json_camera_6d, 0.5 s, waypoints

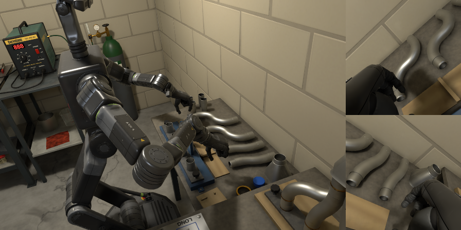R 193 177 1114, 13 83 54, 98 -19 5, 26, tips 15 18 124, 15 76 125, 7 43 74, -10 41 66, -22 39 59. L 65 -24 1457, 14 83 54, -96 24 -13, 26, tips 15 -18 124, 15 -75 125, 6 -43 75, -10 -40 66, -21 -39 60. Base. Camera 876, -13 -83 -53
{"right": {"position": [0.193, 0.177, 1.114], "rotation": [-0.147, -0.524, 0.839, 0.980, -0.190, 0.053], "gripper": 0.026, "thumb": [0.015, 0.018, 0.124], "index": [0.015, 0.076, 0.125], "middle": [0.007, 0.043, 0.074], "ring": [-0.010, 0.041, 0.066], "little": [-0.022, 0.039, 0.059]}, "left": {"position": [0.065, -0.024, 1.457], "rotation": [0.233, 0.499, -0.835, -0.963, 0.239, -0.126], "gripper": 0.026, "thumb": [0.015, -0.018, 0.124], "index": [0.015, -0.075, 0.125], "middle": [0.006, -0.043, 0.075], "ring": [-0.010, -0.040, 0.066], "little": [-0.021, -0.039, 0.060]}, "base": [0.000, 0.000, 0.000]}

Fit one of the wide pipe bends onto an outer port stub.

{"right": {"position": [0.193, 0.177, 1.114], "rotation": [-0.147, -0.524, 0.839, 0.980, -0.191, 0.052], "gripper": 0.096, "thumb": [0.015, -0.012, 0.123], "index": [0.021, 0.105, 0.124], "middle": [0.003, 0.102, 0.125], "ring": [-0.012, 0.103, 0.122], "little": [-0.029, 0.099, 0.105]}, "left": {"position": [0.065, -0.024, 1.457], "rotation": [0.233, 0.499, -0.835, -0.963, 0.240, -0.125], "gripper": 0.026, "thumb": [0.015, -0.018, 0.124], "index": [0.015, -0.075, 0.125], "middle": [0.006, -0.043, 0.075], "ring": [-0.010, -0.040, 0.066], "little": [-0.021, -0.039, 0.060]}, "base": [0.000, 0.000, 0.000]}
